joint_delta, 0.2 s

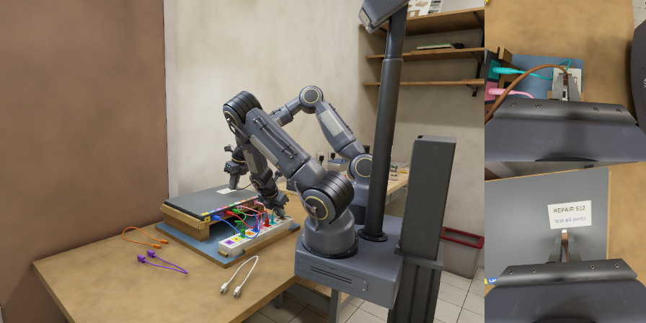R joints -18 45 2 86 -39 48 52, 567 -75 154, 26 -5 -97, -17 -99 0, 12. L joints -10 51 19 116 15 14 -91, 339 -95 81, -10 -60 -79, -98 18 0, 8. Torso joints 585. Base. Camera -185 984 543, 54 -81 -21, -83 -56 2

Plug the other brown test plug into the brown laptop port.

R500498501500501502499488 L502502501501498498500512 T499 B500500500
